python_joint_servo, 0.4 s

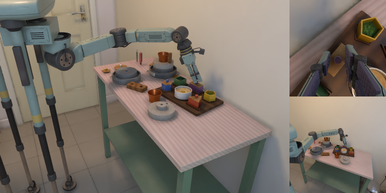R joints -40 94 82 80 95 74 -20, 915 -40 100, 40 -16 -90, -36 -93 1, 27. Torso joints 613. Base. Camera 475 -1202 650, 12 87 -48, 99 -14 0
arm.servo_j([-0.698, 1.647, 1.426, 1.394, 1.663, 1.300, -0.344])
arm.gripper.move(0.027)
torso.move(0.613)
base.move(0.000, 0.000, 0.000)

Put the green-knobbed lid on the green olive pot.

arm.servo_j([-0.721, 1.737, 1.338, 1.369, 1.611, 1.401, -0.362])
arm.gripper.move(0.036)
